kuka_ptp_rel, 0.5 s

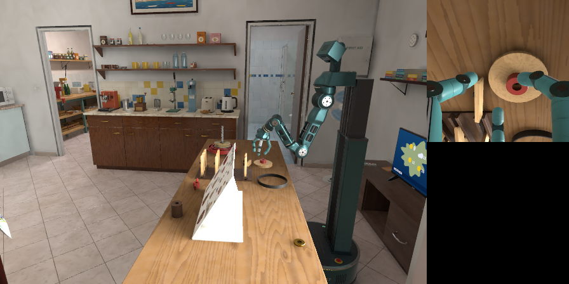R joints -14 14 133 -32 -108 -145, 453 37 82, 16 5 -98, -77 64 -10, 66, tips 0 -42 152, 35 20 152, -35 20 152. Torso joints 630. Base. Camera 503 1736 635, 15 -95 -28, -99 -15 0

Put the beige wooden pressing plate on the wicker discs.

PTP_REL {A1 -4.41, A2 -4.23, A3 2.11, A4 -1.46, A5 1.00, A6 2.88}
